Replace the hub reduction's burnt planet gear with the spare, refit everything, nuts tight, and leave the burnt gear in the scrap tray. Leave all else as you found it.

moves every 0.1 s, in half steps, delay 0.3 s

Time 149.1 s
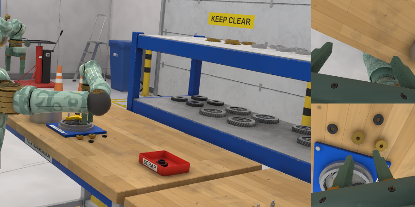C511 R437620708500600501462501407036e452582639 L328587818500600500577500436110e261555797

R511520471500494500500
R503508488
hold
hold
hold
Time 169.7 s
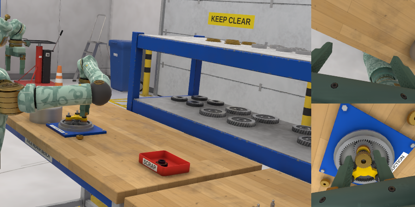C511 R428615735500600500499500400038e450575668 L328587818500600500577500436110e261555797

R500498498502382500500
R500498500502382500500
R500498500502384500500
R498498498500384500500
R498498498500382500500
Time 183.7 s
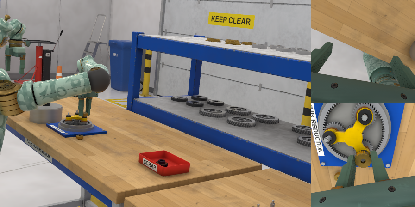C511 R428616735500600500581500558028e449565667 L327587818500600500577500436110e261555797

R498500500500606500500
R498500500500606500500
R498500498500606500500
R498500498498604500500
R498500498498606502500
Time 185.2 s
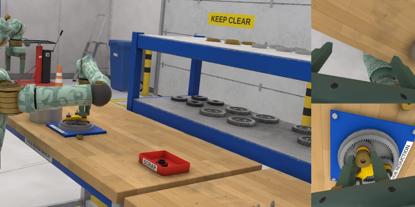C511 R428616735500600501426500433028e451579669 L328587818500600500577500436110e261555797

R500500498
hold
hold
R500500498500524500500
R500500498500546500500
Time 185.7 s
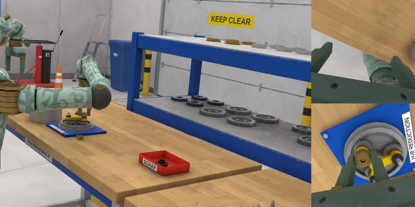C511 R428616735500600500410500455028e451581670 L327587818500600500577500436110e261555797

R498500498500552500500
R498500498500548500500
R498500498500530500500
hold
R498500500
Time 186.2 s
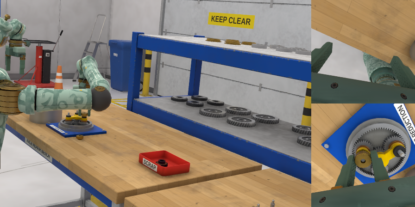C511 R428616735501600501400501491028e451583670 L328587818500600500577500436110e261555797

hold
R498500500500502500512
hold
hold
hold
R500496498500496500500
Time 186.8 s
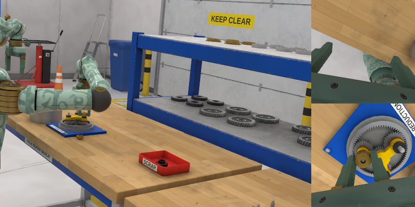C511 R428616735501600500400501494040e451583670 L328587818500600500577500436110e261555797

R500482500500470500500
R500466498500442500500
R499458490500416500500
R500460478500400500500
R503482458502392500500
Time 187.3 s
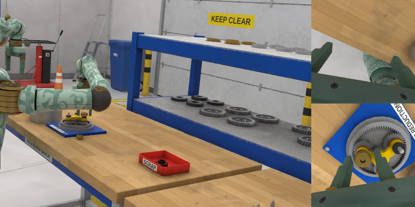C511 R428613735500600500402501478040e450579670 L328587818500600500577500436110e261555797

R502506442502390500500
R501526432500390500500
R501536432500394500500
R501544432500392500500
R501546434500392500500
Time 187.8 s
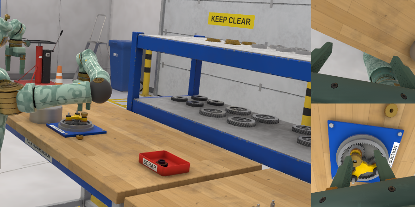C511 R429611723500600501473501404040e452574657 L328587818500600500577500436110e261555797

R502544444500394500500
R501540452500392500500
R500534466500392500500
R500524478500400500500
R501512488500438500500
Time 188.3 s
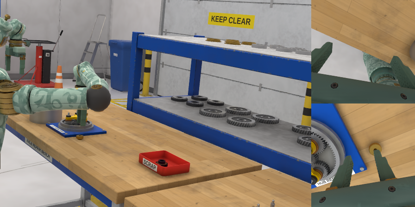C511 R429622708500600501561501421040e452578639 L328587818500600500577500436110e261555797

R500502496
hold
hold
R500514500500500500500
R500528498
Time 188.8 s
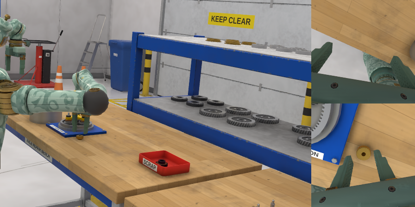C511 R429626704500600500595500468040e451578635 L328587818500600500577500436110e261555797

R500528498
R500518500
R500510500
R500502498500500500460
hold
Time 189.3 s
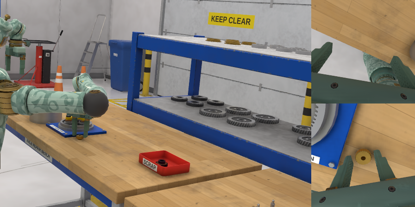C511 R429632704499600500595501468040e452581635 L328587818500600500577500436110e261555797

R498498500
hold
R498496500500496500500
R498482502500472500500
R497466506500444500500
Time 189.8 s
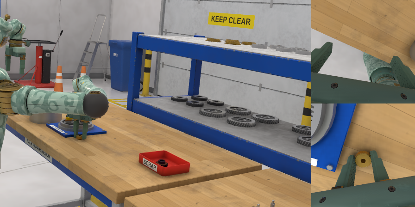C511 R429632704499600500595501468028e452581635 L328587818500600500577500436110e261555797

R491452513500420500500
R483444524500400500500
R476446536500392500500
R471452545502392500500
R466460553502392500500
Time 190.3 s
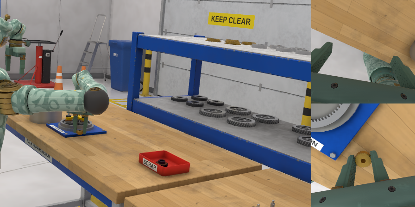C511 R428624706500600500599500517028e452575640 L328587818500600500577500436110e261555797

R464466556500392500500e491456567
R463472558500390500500
R463476558502390500500
R466482553502390502500
R471488545502390502500
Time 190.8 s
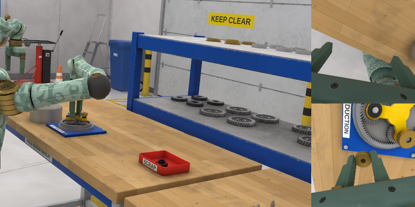C511 R419613720501600499536501593028e450564658 L328587818500600500577500436110e261555797

R478492534502392500500
R485494525502398500500
R491498511500438500500
R496500502500478500500
R500498500
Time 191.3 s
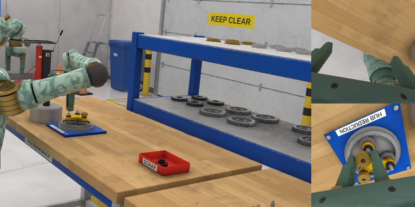C511 R412609732500600500437500578028e446558670 L328587818500600500577500436110e261555797

hold
hold
R500504498
R500510498
R498514498
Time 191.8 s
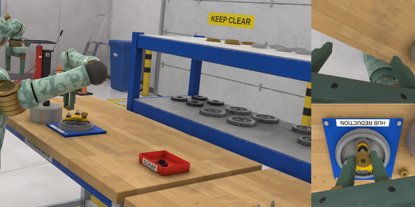C511 R411609733500600500424500565028e445558670 L328587818500600500577500436110e261555797

R498516498
R500518498
R500516498
R498510500
hold
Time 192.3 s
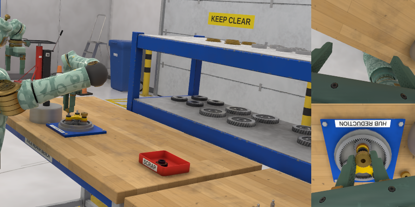C511 R411613733500600500424500565028e446560671 L328587818500600500577500436110e261555797

hold
R500502500500550500500
R500502500500600500500
R500502500500616500500
R500502500500618500500
